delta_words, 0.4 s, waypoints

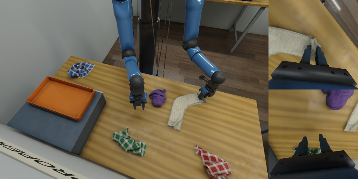R 2 757 352, 5 99 -13, 100 -6 -7, 40. L 465 870 476, -5 100 -1, 97 5 24, 20. Base. Camera 885, -3 84 54, 100 4 0

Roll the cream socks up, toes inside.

R near 1 L left 7 down 3 near 1 tipaway 0 close 9 B500500500
